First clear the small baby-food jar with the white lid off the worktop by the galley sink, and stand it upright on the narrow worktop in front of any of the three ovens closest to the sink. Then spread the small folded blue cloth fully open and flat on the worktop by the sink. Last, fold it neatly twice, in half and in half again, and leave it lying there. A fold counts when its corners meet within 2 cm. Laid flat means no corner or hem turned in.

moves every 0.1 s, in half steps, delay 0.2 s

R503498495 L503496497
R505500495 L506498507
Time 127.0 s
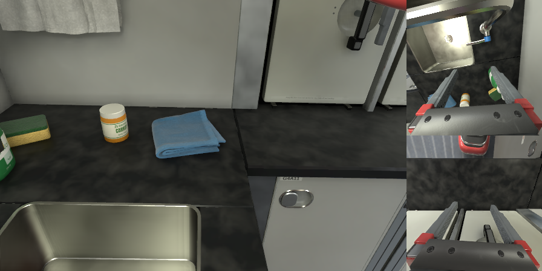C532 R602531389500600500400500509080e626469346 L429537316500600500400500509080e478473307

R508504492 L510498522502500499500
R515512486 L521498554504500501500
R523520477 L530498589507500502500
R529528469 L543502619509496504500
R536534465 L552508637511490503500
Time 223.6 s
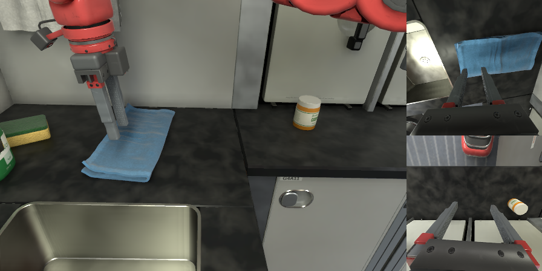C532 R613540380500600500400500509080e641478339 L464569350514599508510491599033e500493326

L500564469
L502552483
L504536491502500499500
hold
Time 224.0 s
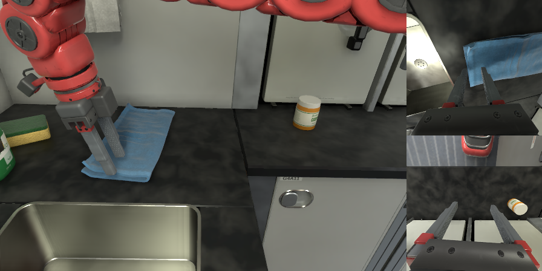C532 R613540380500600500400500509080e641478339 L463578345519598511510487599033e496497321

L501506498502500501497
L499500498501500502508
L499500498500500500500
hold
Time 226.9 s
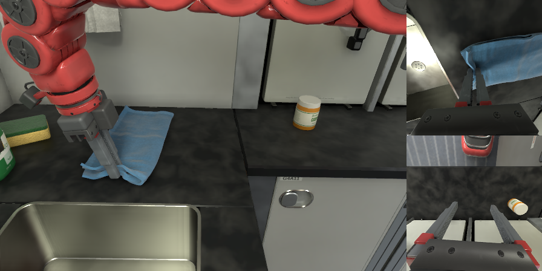C532 R614540380500600500400500509080e641478339 L464580345518598512510486598007e495498320

hold
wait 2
L502486506497498503500
L504470515496498507500
L506442538495498512500
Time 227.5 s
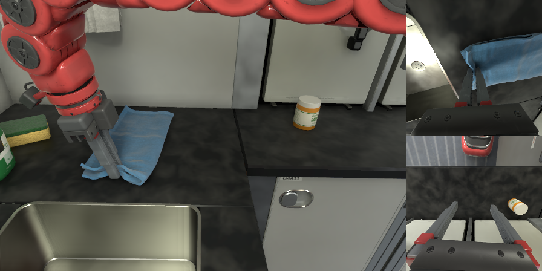C532 R614540380500600500400500509080e641478340 L464580345518597512510485598007e495498320

L508418558495498518500
L510410582495498518500
L513412602495498520500
L516430618496498518500
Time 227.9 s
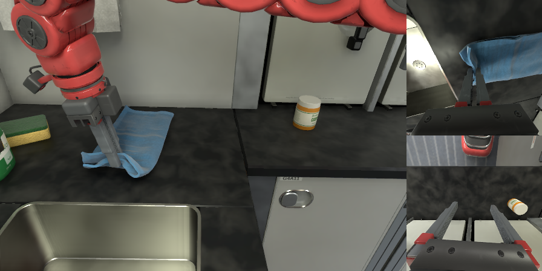C532 R613540380500600500400500509080e641478339 L464571352511599510510489599006e501495325

L512446629500498516500
L513466638504498515500
L513484639506498515500
L511504634511498516500e504514561
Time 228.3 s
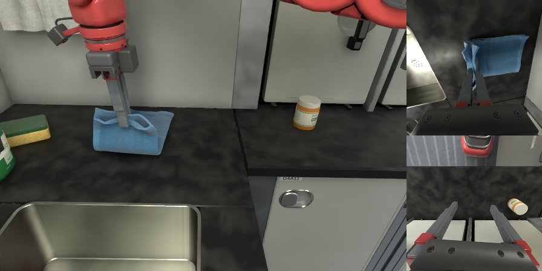C532 R613540380500600500400500509080e641478339 L466563368504600508510491599006e505491336

L515524624515496517500
L515546608516496514500
L514560589518498514500
L510560566515498510500
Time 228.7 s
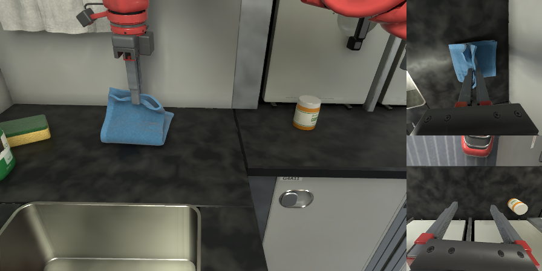C532 R613540380500600500400500509080e641478339 L467563388496599512510489599006e506492345

L507554548515498508500
L503536528
hold
hold
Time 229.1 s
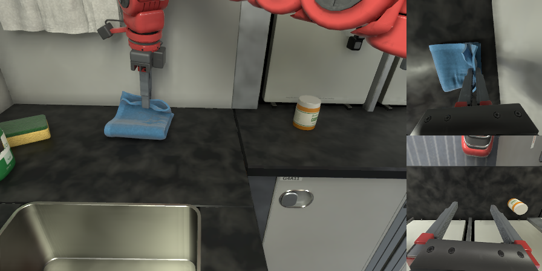C532 R613540380500600500400500509080e641478339 L469572398490598519509482598006e507498347

hold
L503498497
hold
L503498495501500502530
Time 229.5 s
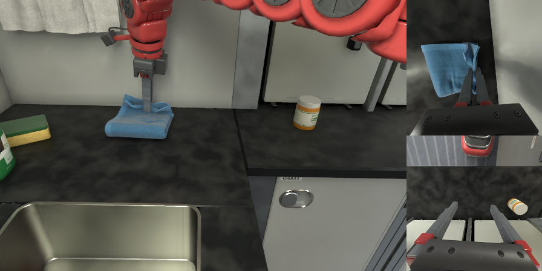C532 R613540380500600500400500509080e641478339 L469574400490597521509480598006e507499347

hold
hold
hold
hold
hold
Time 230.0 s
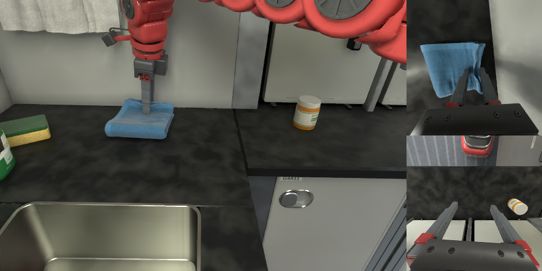C532 R613540380500600500400500509080e641478339 L469575400489597521509480598036e508500347

hold
hold
L503496497
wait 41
L503494495
L503480495
L503458495498500501500
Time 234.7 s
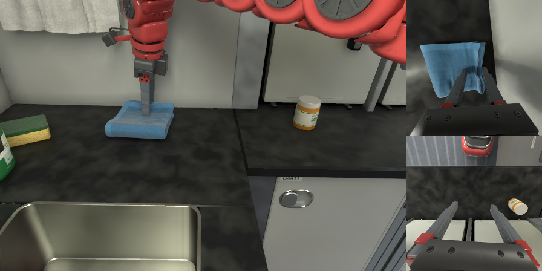C532 R613540380500600500400500509080e641478339 L469574400489597521509480598036e508500347

L501422489496500501500
L498390478490500503500
L491378451484500500500
L484380426479500499500
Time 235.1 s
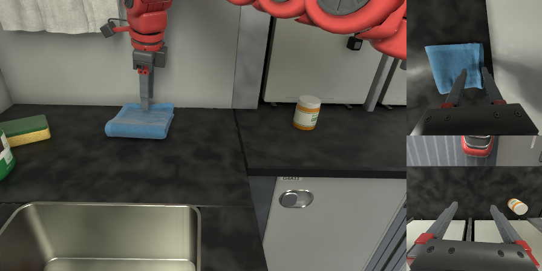C532 R613540380500600500400500509080e641478339 L468564399488598519509482598036e508495347

L480400418479500498500
L484426428482500496500
L493456450
L498478469
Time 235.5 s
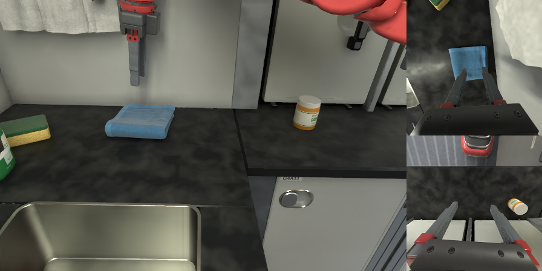C532 R613540380500600500400500509080e641478339 L465551390488599511509490599036e507485346

hold
hold
hold
hold
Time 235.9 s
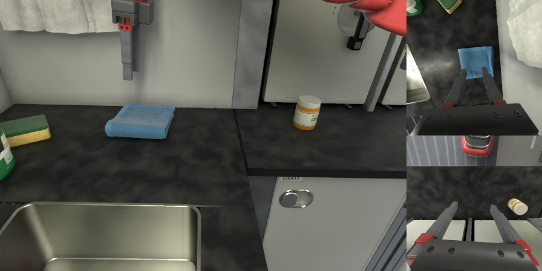C532 R613540380500600500400500509080e641478339 L464548387489599507509494599036e506483345

hold
L503496495
hold
hold
L505496495
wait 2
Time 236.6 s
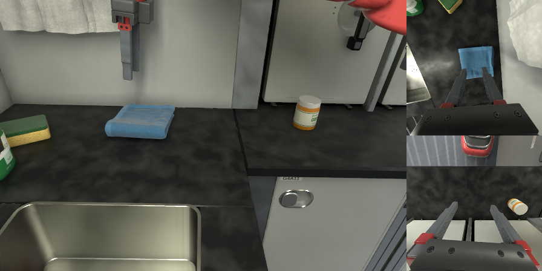C532 R613540380500600500400500509080e641478339 L464548386489599507509494599036e506483345

hold
hold
hold
hold
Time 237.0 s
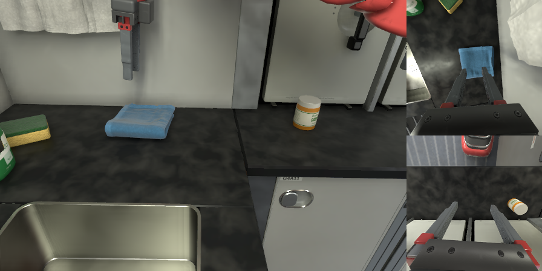C532 R613540380500600500400500509080e641478339 L464548386489599507509494599036e506483345

hold
hold
hold
hold
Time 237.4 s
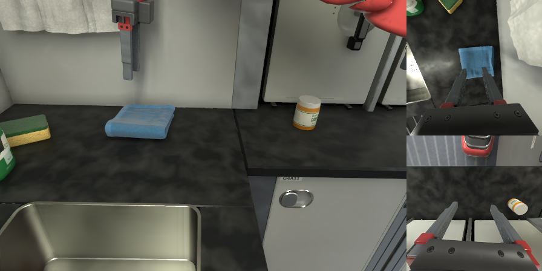C532 R613540380500600500400500509080e641478339 L464548386489599507509494599036e506483345

hold
hold
hold
hold
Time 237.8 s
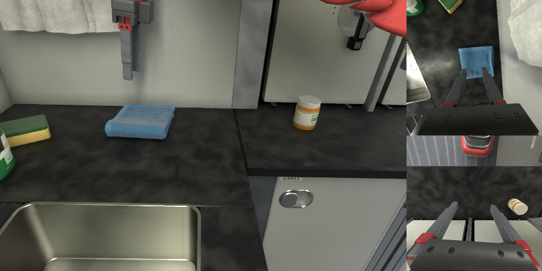C532 R613540380500600500400500509080e641478339 L465548386489599507509494599036e506483345

done
